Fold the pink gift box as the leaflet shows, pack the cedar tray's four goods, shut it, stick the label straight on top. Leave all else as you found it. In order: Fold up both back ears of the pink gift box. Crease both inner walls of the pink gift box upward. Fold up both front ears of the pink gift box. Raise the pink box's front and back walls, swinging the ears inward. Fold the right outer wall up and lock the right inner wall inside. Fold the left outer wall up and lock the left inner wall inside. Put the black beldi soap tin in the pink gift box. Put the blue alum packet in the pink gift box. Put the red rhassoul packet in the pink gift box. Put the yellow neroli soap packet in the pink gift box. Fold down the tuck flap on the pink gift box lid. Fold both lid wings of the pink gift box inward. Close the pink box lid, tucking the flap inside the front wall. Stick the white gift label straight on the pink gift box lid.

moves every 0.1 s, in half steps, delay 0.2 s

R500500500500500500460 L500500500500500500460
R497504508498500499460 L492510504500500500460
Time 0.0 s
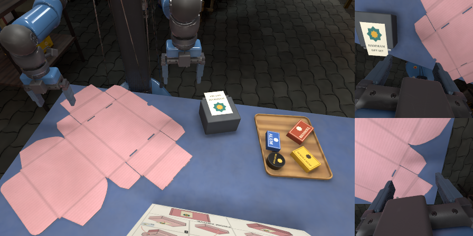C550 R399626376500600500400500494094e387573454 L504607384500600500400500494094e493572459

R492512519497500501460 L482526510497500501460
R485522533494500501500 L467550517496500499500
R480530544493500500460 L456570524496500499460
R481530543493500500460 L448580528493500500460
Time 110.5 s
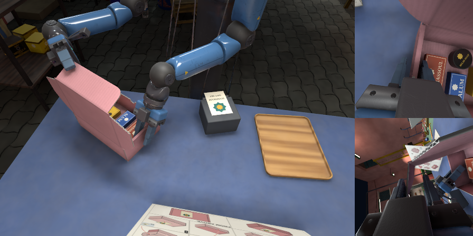C550 R427592372553506415509599513041e454585476 L470644350469585457419500558032e553587423

hold
hold
hold
R489498517 L500480500
R476498539 L500458500
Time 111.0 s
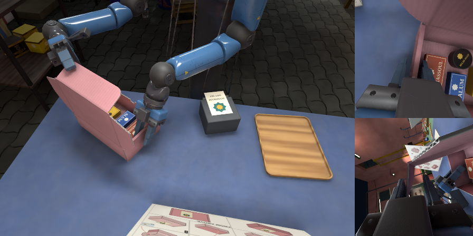C550 R427592372553506415509599513041e455585476 L470644350469585457419500558032e553587423

R463498560499496502500 L503434499500504500500
R454500570499492509500 L505418496500510500500
R455512557496484524500 L510428485501526498500
R462526535494474542500 L515448474501544498500
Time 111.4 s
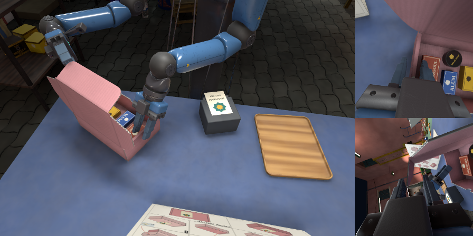C550 R419592384555507417506599513041e453585478 L471630350467585458421499561032e553587423

R469532518492470548500 L521464468502554501500
R473532511491472549500 L523470465502556501508
R475530510491474549500 L525470462502554504500
R475530512491474549500 L528470461502554504500
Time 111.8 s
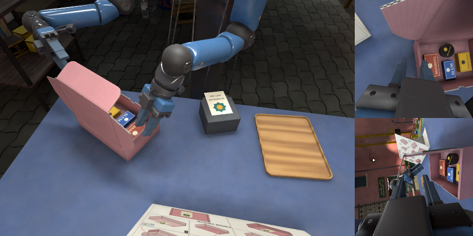C550 R412598389566523428471596504041e442582473 L475621344454585475450498586032e551587419

R475530510492474552500 L528472458502554504500
R475528505492476552500 L524474456503554507500
R473528501491474549500 L515476459502554508500
R472526498491472549500 L504478464502554508500
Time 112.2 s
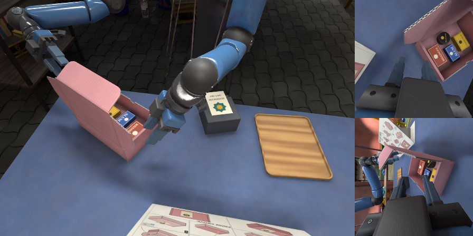C550 R406605391566544439437577488041e436579469 L481614334444583498489495599040e547585406

R472524491492472548500 L495480468499554509500
R472520488492470548500 L489482469498552511500
R473512487492466545500 L486484474497552508500
R478506486491462542500 L483484479497548508500
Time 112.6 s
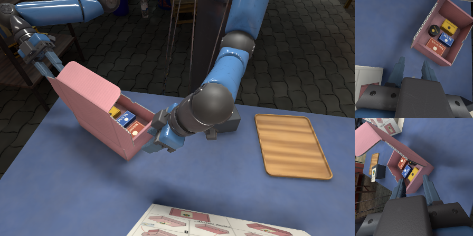C550 R400610390558564449419548467041e432576464 L481610327442579522531496595040e542578388

R481498485489460538500 L482488488498538506500
R484490487485458533500 L484492495498526503500
R486484488481458528500 L489496498499512502500
R492484487480458523500 L497498501
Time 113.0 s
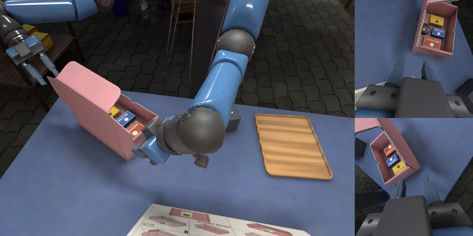C550 R395610386552576460423520439041e428572458 L477607323448577537558499582040e536571376

R499486487482466517500
R503488488485478509500
R506494492493488503500
hold
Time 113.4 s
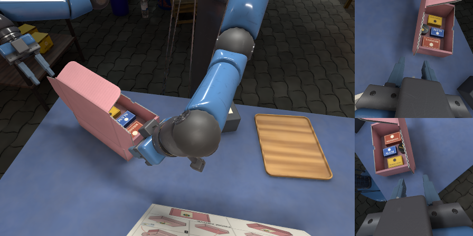C550 R394607384552577462440501420041e426570455 L477607323448576538558499581040e536570375

R500500500500500500500
hold
hold
hold
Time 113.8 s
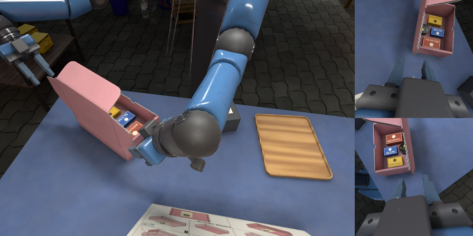C550 R394607383552577463441500419041e426569455 L476607323448577538558499581040e536570375

R508498496 L491500506500502500500
R518500488 L478500515
R529500478500502500500 L466498523
R536500474500502500460 L458498527500500500460
R532500478 L465500525
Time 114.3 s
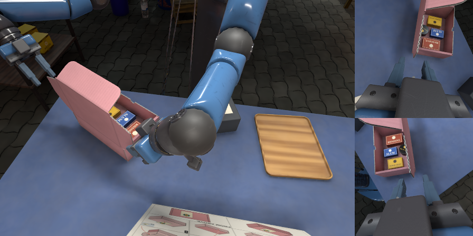C550 R397607381552577463441501419041e428570454 L473607325448577538559499581040e534571376

R522498485 L476500518
R512498493 L487500508
hold
hold
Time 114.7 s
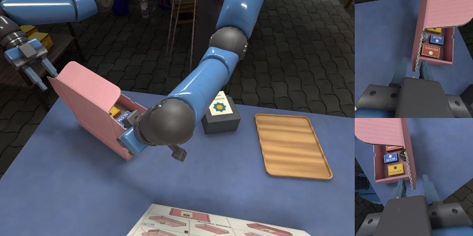C550 R403607377552577462441501420027e431571453 L466607330449577538559499581016e532571378

hold
hold
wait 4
R501498503500506500500 L503498502500496500500
R504498505500514500500 L504498505500488500500
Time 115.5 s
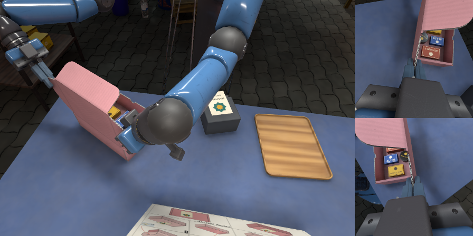C550 R403607377552577462441500420006e431571453 L466607330448577538559499581006e532571378

R506498509500526500500 L505498511500474500500
R511498512498538499500 L507498514500462500500
R517500514498548499500 L508500520499452502500
R521500512500554500500 L507500522499446502500
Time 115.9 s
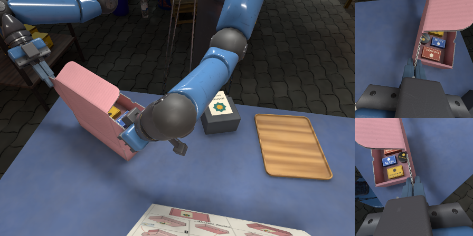C550 R404607378545577455429501429006e437576459 L467607331444577531547499588006e536576386

R523500508500556500500 L503500524500444500500
R524500507500556500500 L499500523500444500500
R525500502500556500500 L495500526500444500500
R524500499500556500500 L493500524500442500500
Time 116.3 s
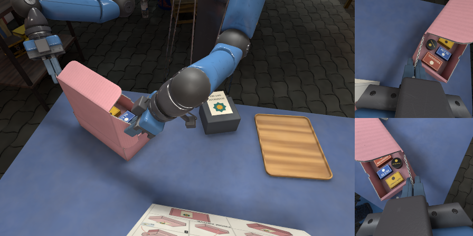C550 R408607381523577440406500465006e451584471 L469607336436577504507500600006e543584403

R526500498500558500500 L492500523500442500500
R526500498500558500500 L490500522500444500500
R523500494499556502500 L487502523500444500500
R523500491499556502500 L484502521500444500500
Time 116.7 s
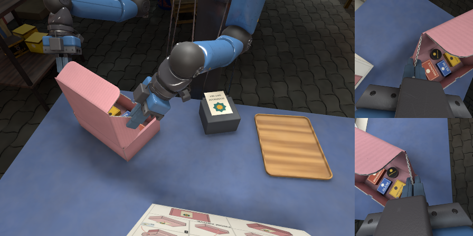C550 R413607381495577436400500508006e463587480 L468607340440577476463500593006e549587416

R522502488500556500500 L483502518500444500500
R520502487500556500500 L483502515500444500500
R522506493495546504500 L486506517495452504500
R520508499488534507500 L495510518490466508500
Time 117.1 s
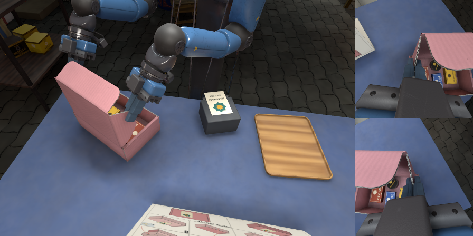C550 R417607380468577444413500550006e466587482 L465607345456577453427500569005e549587420

R519514510483520511500 L505514522484482513500
R518518519479506517500 L513518523479494517500
R519518522475500520500 L518522524476500518500
R518522524475498520500 L517522521475502517500
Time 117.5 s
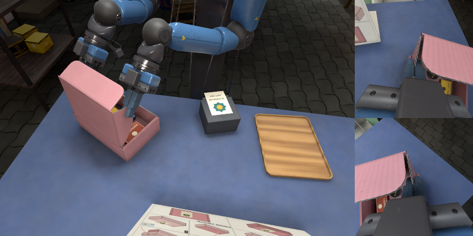C550 R421609381451568446427501568006e469587491 L465608349462567437414498551002e557587426

R513522520477498521500 L517524518475502517500
R510524521477496521500 L515524517475504517500
R508524520478494522500 L516524515475504517500
R508524520478494522500 L516524515475504517500
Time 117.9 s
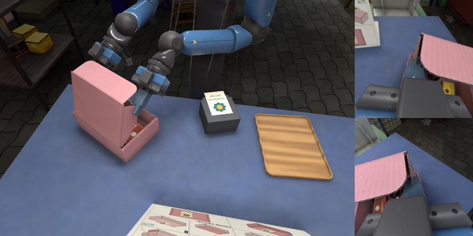C550 R425613386443547433425503566002e472586506 L469613354452547426415497553002e570586432

R508524517480496520500 L516524513474504514500
R507526514481498518500 L512524510475504512500
R506526513481498518500 L511524509477504513500
R505526511482498517500 L509524508480502513500
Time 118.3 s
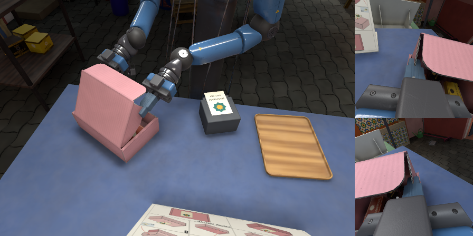C550 R427618390441526424421502561002e472584512 L472618357444526421418498557002e576585433

R504520508487498513500 L506518506483502511500
R502512504492500509500 L502512504490502508500
R501506503495500504500
R500502500
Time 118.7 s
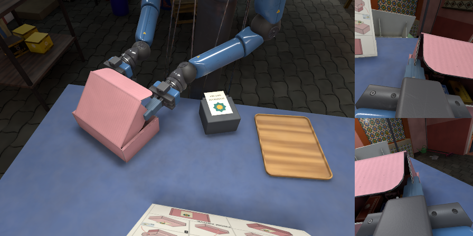C550 R428623392441509420420500560002e471585511 L473623359441509420420500559002e576585433

L500500500500500500500
hold
hold
L500500500500500500522
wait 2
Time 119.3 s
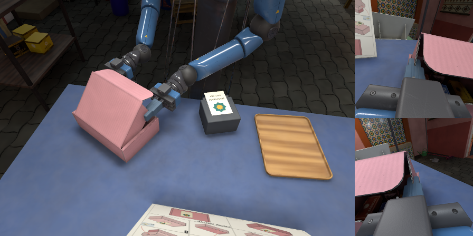C550 R429623392441507420420500560002e471585511 L473623359441507420420500559002e575585433

hold
hold
hold
hold
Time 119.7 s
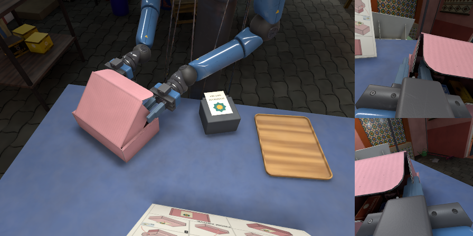C550 R429623392441507420420500560002e471585511 L473623359441507420420500559024e575585433

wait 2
L508498513
L523496530
L536496536503500495500
L542496530508500491500
L539498509512500486500
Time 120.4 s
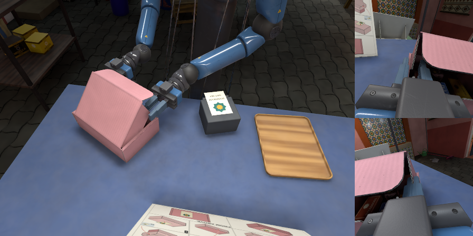C550 R429623392441507420420500560002e471585511 L477623363441508420420500559024e582583433

L529500485515500484500
L521500471517500482500
L520498470517500482500
L520498473515500484500
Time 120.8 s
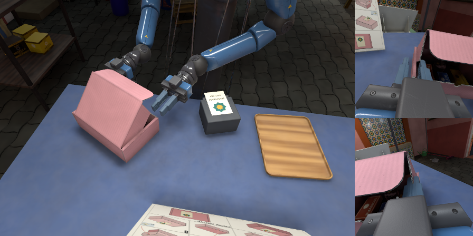C550 R429623392440507420420500560002e471585511 L485623363442523421420503560024e587581439

L517498471516500487500
L513498466518498488500
L510498463518498488500
L509498465518500488500
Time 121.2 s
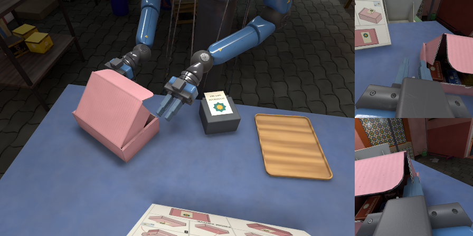C550 R429623392441507420420500560002e471585511 L489622356446538425420504560024e583581445

L509498468517502489476
L501496465518508490500
L487492458520516494500
L476488456523520498500
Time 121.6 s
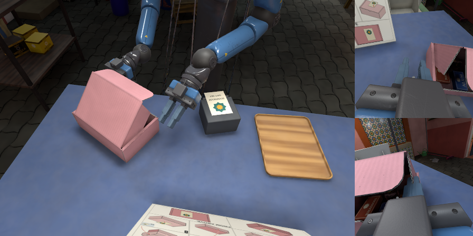C550 R429623392441507420420500560002e471585511 L491622349450552431420503561024e575583446

L469486456522526500500
L453480455518542502500
L439476455514554504500
L430474461507558504500
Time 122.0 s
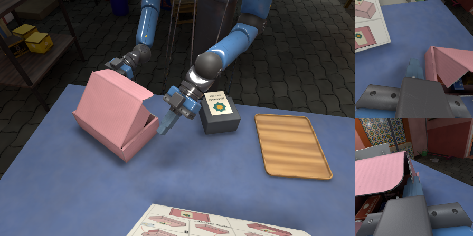C550 R429623392441507420420500560002e471585511 L485619339439563451433493574000e560587433

L427478469499558502500
L427482476494558498500
L427488483489558495500
L427496490485556490500
